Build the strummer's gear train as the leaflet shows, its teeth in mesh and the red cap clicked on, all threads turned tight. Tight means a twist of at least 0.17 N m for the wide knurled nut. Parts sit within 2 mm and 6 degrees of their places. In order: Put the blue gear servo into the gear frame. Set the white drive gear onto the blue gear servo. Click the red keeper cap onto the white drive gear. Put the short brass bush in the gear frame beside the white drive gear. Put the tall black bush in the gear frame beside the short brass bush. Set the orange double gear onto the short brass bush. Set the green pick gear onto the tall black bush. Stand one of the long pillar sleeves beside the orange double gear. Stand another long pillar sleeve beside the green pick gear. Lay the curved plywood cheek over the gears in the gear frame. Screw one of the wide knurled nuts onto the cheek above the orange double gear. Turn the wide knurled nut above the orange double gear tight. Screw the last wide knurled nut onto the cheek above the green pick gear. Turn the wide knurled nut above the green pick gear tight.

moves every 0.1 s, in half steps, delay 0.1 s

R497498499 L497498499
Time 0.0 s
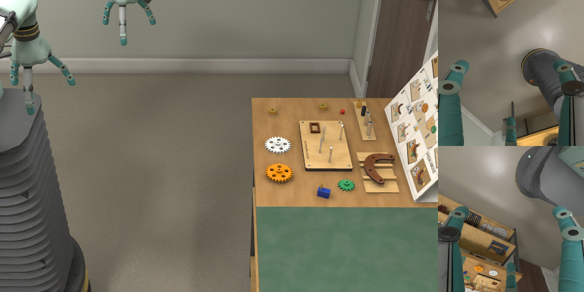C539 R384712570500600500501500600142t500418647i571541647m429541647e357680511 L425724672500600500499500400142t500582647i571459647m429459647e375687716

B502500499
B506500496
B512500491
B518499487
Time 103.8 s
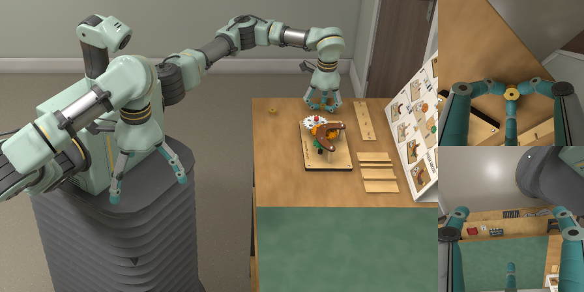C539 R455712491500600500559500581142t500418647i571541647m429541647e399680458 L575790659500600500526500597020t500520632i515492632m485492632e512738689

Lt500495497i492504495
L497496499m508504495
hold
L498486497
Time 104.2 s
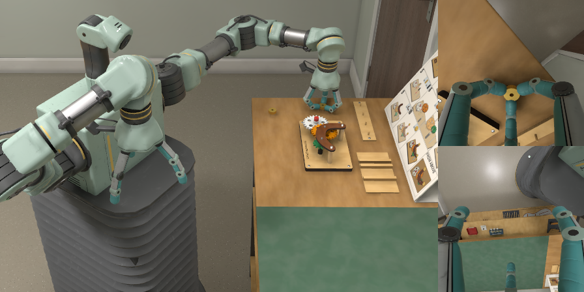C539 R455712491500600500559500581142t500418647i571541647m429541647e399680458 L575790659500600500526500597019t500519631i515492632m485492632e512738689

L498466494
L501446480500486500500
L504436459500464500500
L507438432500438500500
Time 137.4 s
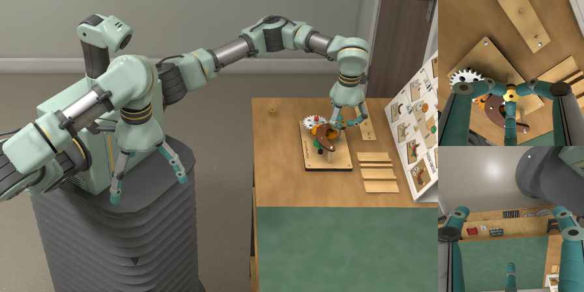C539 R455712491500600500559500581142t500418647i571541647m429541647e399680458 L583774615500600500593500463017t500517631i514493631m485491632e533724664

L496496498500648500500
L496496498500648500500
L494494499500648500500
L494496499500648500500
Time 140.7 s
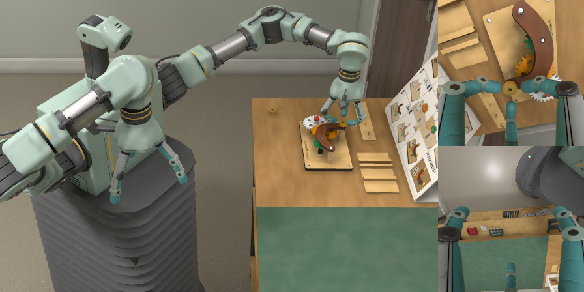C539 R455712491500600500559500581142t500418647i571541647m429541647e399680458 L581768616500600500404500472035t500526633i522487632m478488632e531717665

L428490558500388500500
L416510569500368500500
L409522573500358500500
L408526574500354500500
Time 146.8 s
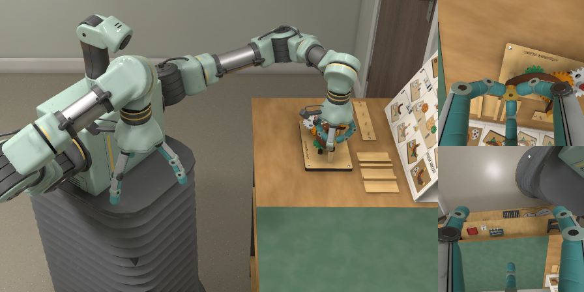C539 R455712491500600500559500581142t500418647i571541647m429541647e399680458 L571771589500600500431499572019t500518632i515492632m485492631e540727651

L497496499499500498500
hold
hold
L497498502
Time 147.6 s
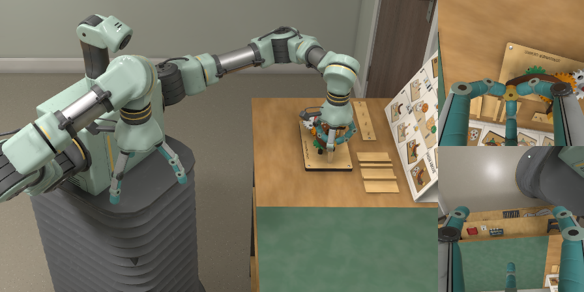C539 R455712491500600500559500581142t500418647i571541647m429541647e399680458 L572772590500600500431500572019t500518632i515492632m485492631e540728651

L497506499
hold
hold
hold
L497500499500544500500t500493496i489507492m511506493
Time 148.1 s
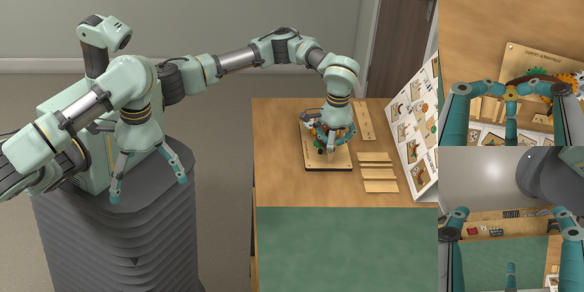C539 R455712491500600500559500581142t500418647i571541647m429541647e399680458 L572773590500600500431500572019t500518631i515492632m485492631e540728651

L497500499500590500500t500492495i488508491m512506492
L497498499500630500500
L497498499500644500500
L497498499500648500500
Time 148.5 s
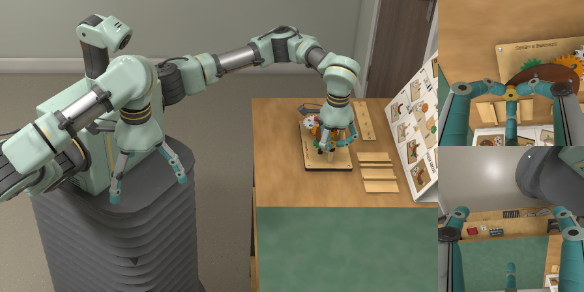C539 R455712491500600500559500581142t500418647i571541647m429541647e399680458 L572773590500600500479500598019t500518631i515492631m485492631e540727651

L497498499500648500500
L497498499500648500500
L497498499500648500500
L497498499500648500500
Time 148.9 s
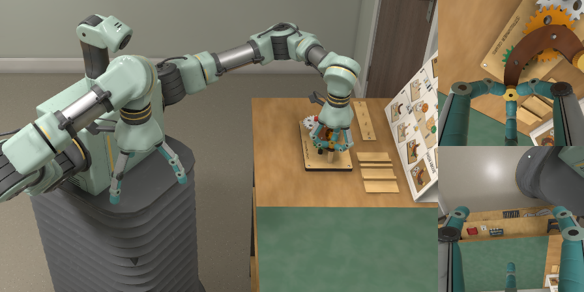C539 R455712491500600500559500581142t500418647i571541647m429541647e399680458 L572773590500600500555500583019t500518631i515492631m485492631e539724651

L498498501499650498500
L497498502499650498500e498478497
L498498501499650498500
L498498501500648500500
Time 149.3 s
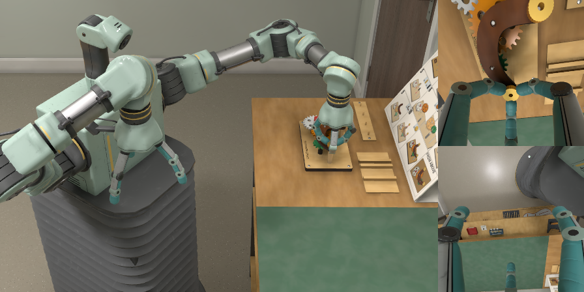C539 R455712491500600500559500581142t500418647i571541647m429541647e399680458 L571773590500600500599500517019t500518631i515492631m485492631e539721652

L498498501500648500500
L498498501500648500500
L498498501499648498500
L498498501499648498500
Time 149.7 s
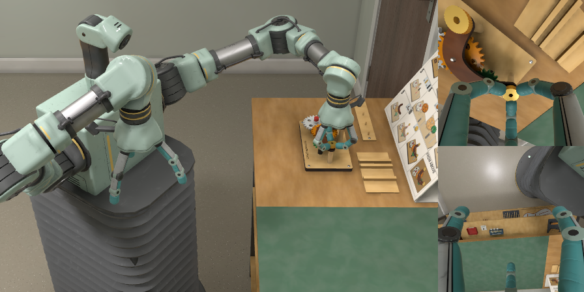C539 R455712491500600500559500581142t500418647i571541647m429541647e399680458 L571773590500600500581500441019t500518631i515492631m485492631e538719652

L498498501499648498500
L498498501500650500500
L498498501502650499500
L498498501500650500500
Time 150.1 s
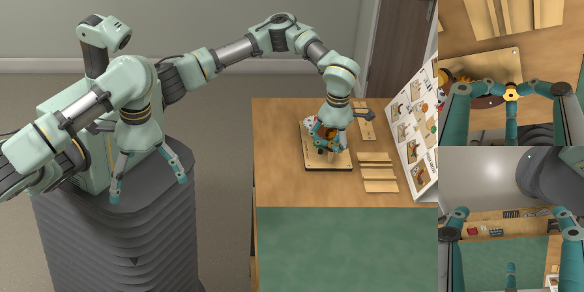C539 R455712491500600500559500581142t500418647i571541647m429541647e399680458 L571773590500600500513500401019t500518631i515492631m485492631e538717652

L498498501500648500500
L500498500500648500500
L499498498500648500500
L497498499500648500500e497482492
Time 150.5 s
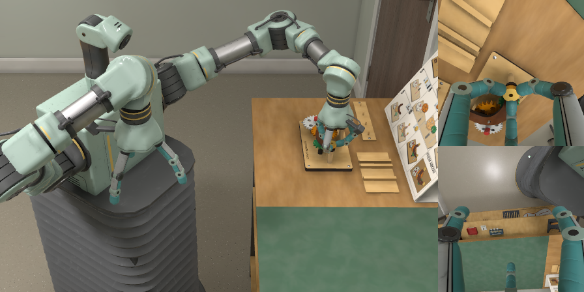C539 R455712491500600500559500581142t500418647i571541647m429541647e399680458 L571773590500600500438500422019t500518631i515492631m485492631e537715651

L497498499500648500500
L497498499500650500500
L497498499500642500500t500494497i490506494m510505494
L497498499500606500500t500498499i496502498m504502498
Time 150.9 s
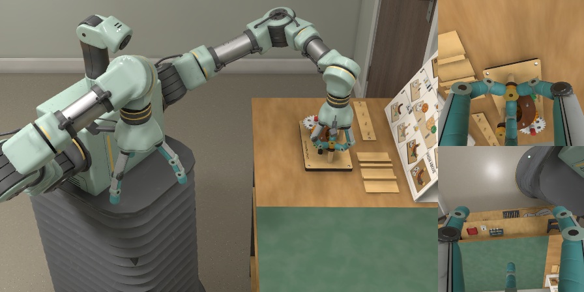C539 R455712491500600500559500581142t500418647i571541647m429541647e399680458 L572773590500600500400500490019t500518631i515492631m485492631e537713651

L497498499500562500500t500501500i501500500m499500500
Lt500502500i502499500m498499500
Lt500504500i503499500m498498500
Lt500504500i503499500m498498500
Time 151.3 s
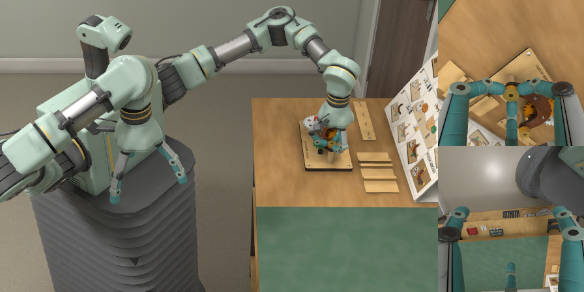C539 R455712491500600500559500581142t500418647i571541647m429541647e399680459 L572773590500600500401500517024t500520632i517490632m482491631e537712651

Lm498498500
Li502499500
Li502499500
L498496501500476500500t500501501m499499501
L498496501500434500500i501499501m499499501
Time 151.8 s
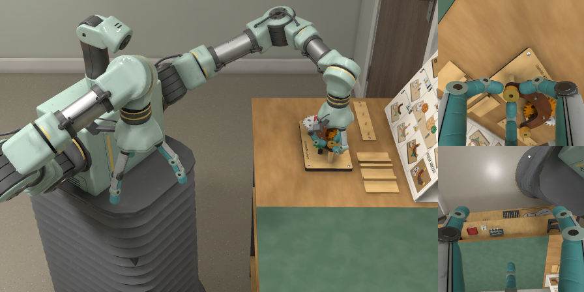C539 R455712491500600500559500581142t500418647i571541647m429541647e399680459 L571773590500600500401500517029t500523632i520489632m480489632e537712651

L498496501500394500500m499499501
L497496499499368498500
L497496499499358498500
L497496499499354498500
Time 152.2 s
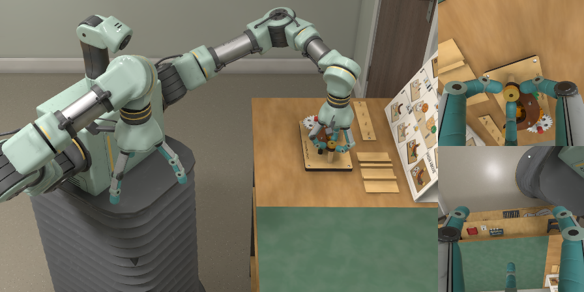C539 R455712491500600500559500581142t500418647i571541647m429541647e399680458 L572773590500600500407500464031t500524633i521488633m480489632e537714651

L496498501500352500500
L496496501500352500500
L497496499500352500500e504506495
L497496499500354500500
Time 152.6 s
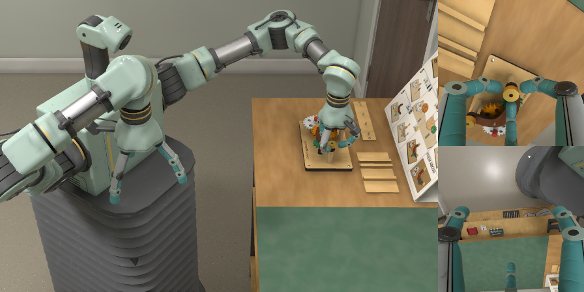C539 R455712491500600500559500581142t500418647i571541647m429541647e399680458 L571773590500600500460500408032t500524633i521488633m480488632e537716652

L497496499500354500500
L497496499500354500500
L498498501500352500500
L498498501500352500500
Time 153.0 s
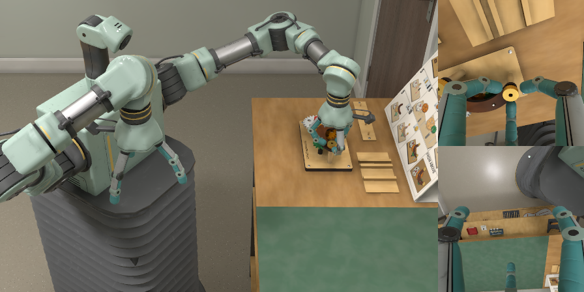C539 R455712491500600500559500581142t500418647i571541647m429541647e399680458 L571773590500600500538500407032t500524633i521488633m480488632e538718652

L498498501500352500500
L497496499500354500500
L497496499500354500500
L497496499500354500500
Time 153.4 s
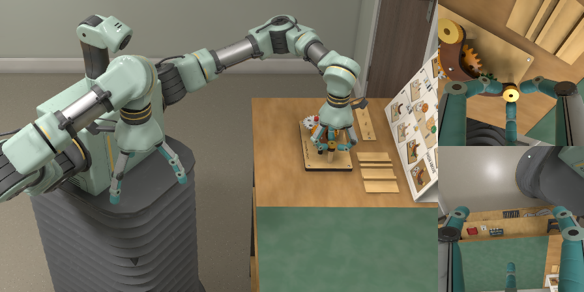C539 R455712491500600500559500581142t500418647i571541647m429541647e399680458 L572773590500600500593500463032t500524633i521488633m480488632e538720652

L496496501500352500500
L497496499500352500500
L497496499500354500500e504510495
L498498501500354500500
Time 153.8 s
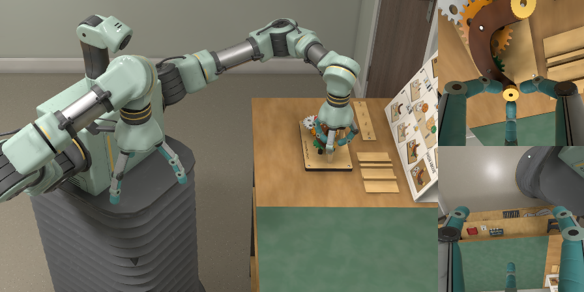C539 R455712491500600500559500581142t500418647i571541647m429541647e399680458 L571773590500600500591500540032t500524633i521488633m480488632e539723652

L498498501500354500500
L497498499500352500500
L497496499500352500500
L497496499500352500500
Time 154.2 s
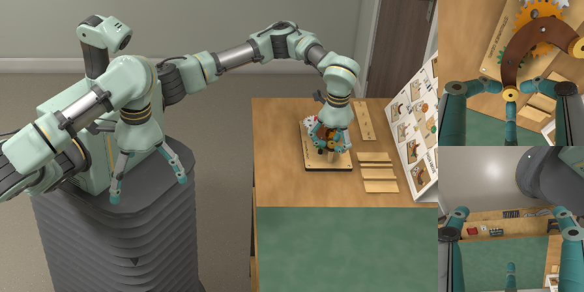C539 R455712491500600500559500581142t500418647i571541647m429541647e399680458 L572773590500600500535500594032t500524633i521488633m480488632e539725652

L497496499500354500500t500494500i495502500m504502500
L497496499500354500500
L497496499500378500500i495503500m504502500
L497496499500420500500t500497500i496503500m504502500
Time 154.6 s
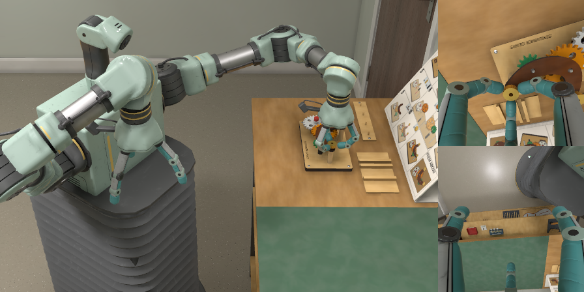C539 R455712491500600500559500581142t500418647i571541647m429541647e399680459 L572773590500600500458500591023t500519633i517490633m483490633e540728651

Lt500502500i500501500m504502500
L497498499500486500500t500499498i496502497m503502497
Lt500494496i491504494m508505494
Lt500492495i489505493m509506493
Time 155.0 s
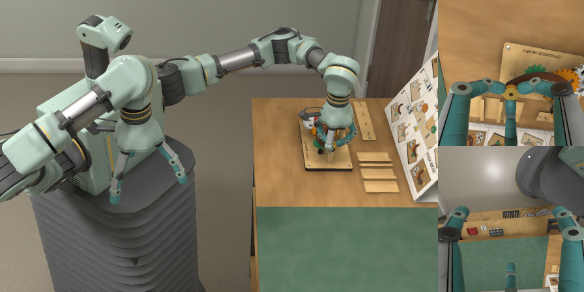C539 R455712491500600500559500581142t500418647i571541647m429541647e399680459 L572773590500600500436500577021t500519632i516492633m485491632e540728651

hold
hold
hold
L496494501m509506494
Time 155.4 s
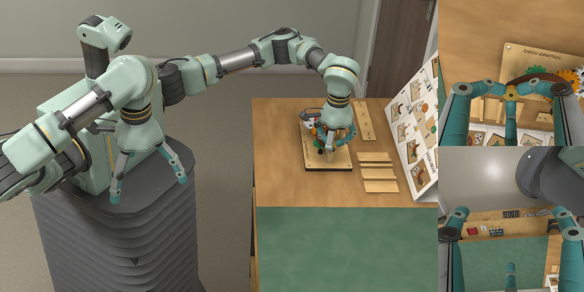C539 R455712491500600500559500581142t500418647i571541647m429541647e399680459 L572773590500600500436500577019t500518632i515492632m485491632e540728651

hold
Li490505493
Lt500493496m510507493
Li489506493
hold
Lt500492495i488507492m511508492
L496494501500508500500t500491495i487507491m512508491
L496494501500544500500
L496494501500588500500
L497494499500622500500i488508491
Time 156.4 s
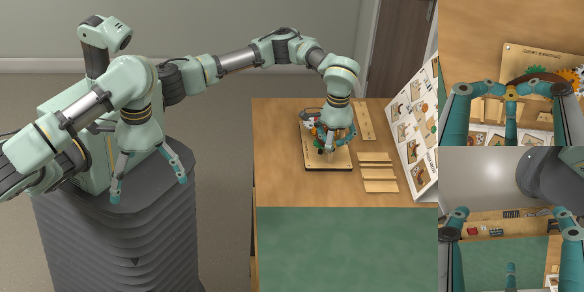C539 R455712491500600500559500581142t500418647i571541647m429541647e399680459 L571773590500600500444500583019t500517632i514491632m484492632e540728651

L497494499499640498500
L497494499499646498500e497478499
L497494499499646498500
L497494499500646500500
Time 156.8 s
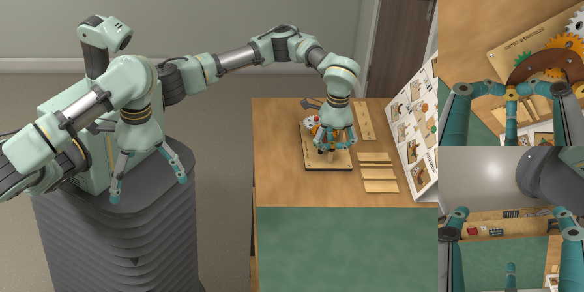C539 R455712491500600500559500581142t500418647i571541647m429541647e399680458 L571773590500600500515500599019t500518632i514491632m484492632e539725652

L497494499500646500500
L497494499500648500500
L497494499500648500500
L497494499500648500500
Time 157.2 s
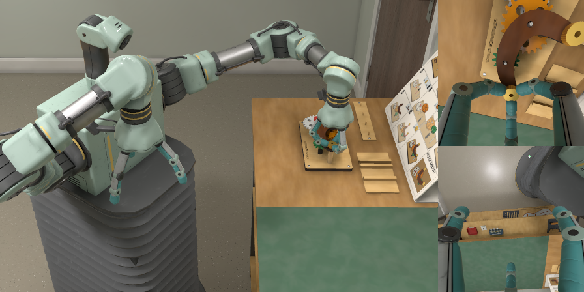C539 R455712491500600500559500581142t500418647i571541647m429541647e399680458 L571773590500600500581500559019t500518632i514491632m484492632e539722652

L497494499500646500500
L497494499500646500500
L497496499500646500500
L497496499500646500500
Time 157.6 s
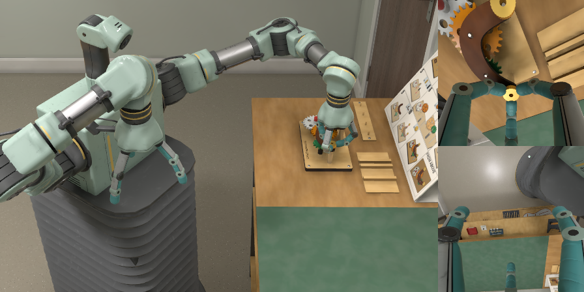C539 R455712491500600500559500581142t500418647i571541647m429541647e399680458 L571773590500600500599500484019t500518632i514491632m484492632e538720652

L497496499500648500500
L497496499500648500500e497480495
L497496499500648500500
L497494499500646500500t500492495i489509491m514507491
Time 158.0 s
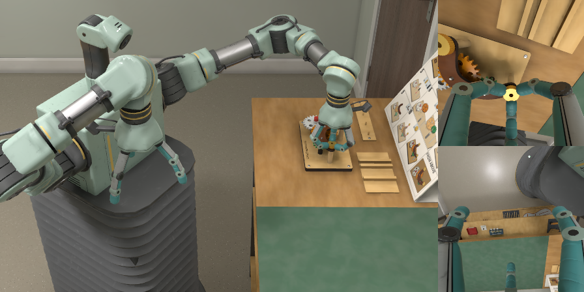C539 R455712491500600500559500581142t500418647i571541647m429541647e399680458 L571773590500600500557500418019t500518632i514491632m484492632e538718652

L497496499500646500500
L497496499500646500500
L497496499500646500500
L497496499500648500500
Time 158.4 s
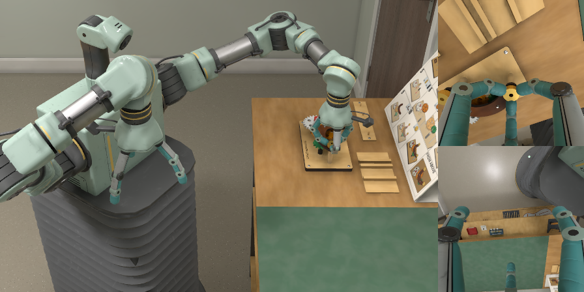C539 R455712491500600500559500581142t500418647i571541647m429541647e399680459 L571773590500600500481500402019t500518632i514491632m485492632e537716652

L497496499500648500500
L497496499499648498500
L497496499499646498500
L496496498499646498500
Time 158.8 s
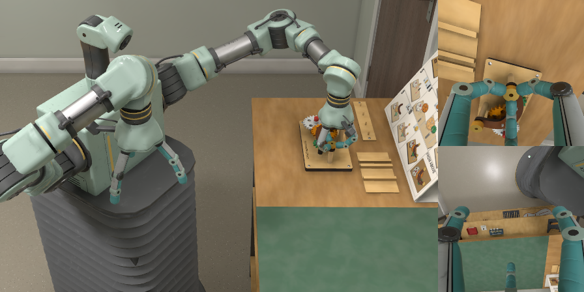C539 R455712491500600500559500581142t500418647i571541647m429541647e399680459 L572773590500600500417500445019t500518632i514492632m485492632e537714652

L496496498502640499500t500494496i491507493m510506493
L496496498502604499500t500498499i497503498m504502498
L496496501500562500500t500501500i501500500m499500500
L496496501t500502500i502499500m499499500
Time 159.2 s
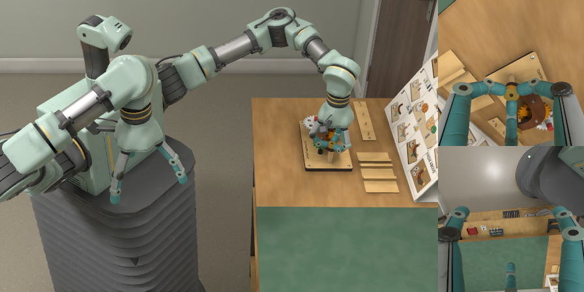C539 R455712491500600500559500581142t500418647i571541647m429541647e399680459 L572773590500600500401500511020t500518632i515491632m484492632e537713651

L496496501500508500500t500503500i503498500m498498500
Lt500504500i503498500m497498500
Li505498500m496497500
Lt500502500i503498500m498498500
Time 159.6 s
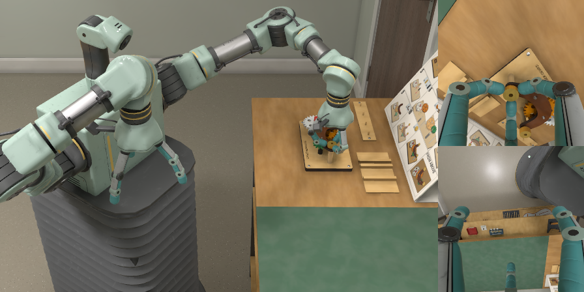C539 R455712491500600500559500581142t500418647i571541647m429541647e399680459 L571773590500600500402500518027t500522632i518489632m481490632e537713651

Li502499500
hold
hold
L498498501
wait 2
L497498499500456500500e501496494
L497498499500412500500
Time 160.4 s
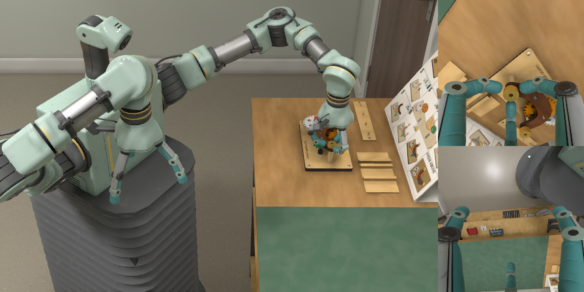C539 R455712491500600500559500581142t500418647i571541647m429541647e399680459 L572773590500600500402500517031t500524632i520488633m479488632e537713651

L497496499500374500500
L497496499500358500500
L498496501500354500500
L498496501500352500500
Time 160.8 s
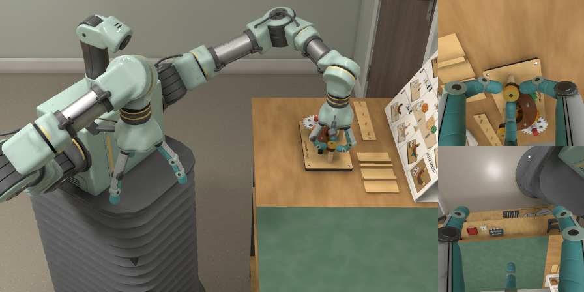C539 R455712491500600500559500581142t500418647i571541647m429541647e399680458 L571773590500600500411500455031t500524632i521488633m479488632e537714651

L498498501500354500500
L496498501500354500500
L496498501500354500500
L497496499502352499500
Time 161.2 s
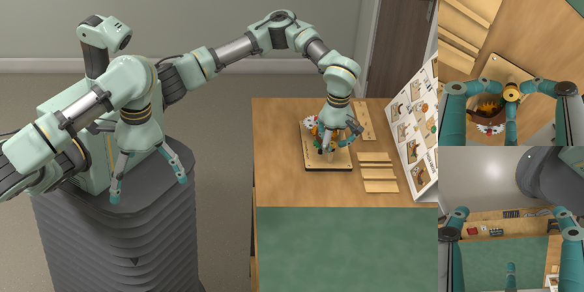C539 R455712491500600500559500581142t500418647i571541647m429541647e399680458 L571773590500600500469500405031t500524632i521488633m479488632e537716652

L497496499500352500500
L497496499502352499500
L497496499500354500500
L497498499500354500500e504506495
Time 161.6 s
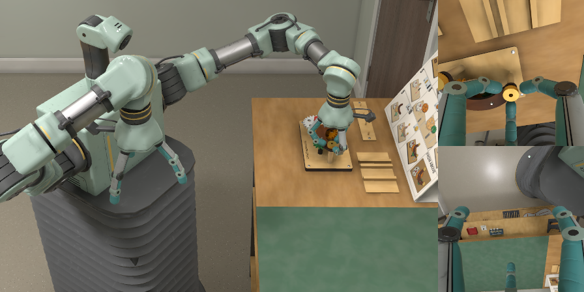C539 R455712491500600500559500581142t500418647i571541647m429541647e399680458 L571773590500600500547500412031t500524632i521488633m479488632e538718652

L498498501500354500500
L497496499500354500500
L496496501500352500500
L497498499500352500500
